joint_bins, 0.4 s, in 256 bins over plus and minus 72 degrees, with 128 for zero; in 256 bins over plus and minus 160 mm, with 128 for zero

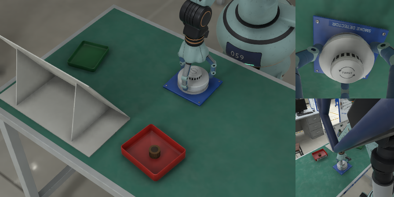R joints 8 9 121 3 39 -73, 368 -54 41, -1 0 -100, 45 89 0, 96, tips 0 -52 146, 51 29 147, -50 29 147. Torso joints 155. Base. Camera 1457 449 1172, -59 -37 -72, -51 86 -3

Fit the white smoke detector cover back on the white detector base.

128 130 129 128 125 128 146 128 128 128 128 128 128 128 128 128 128 128 128 128
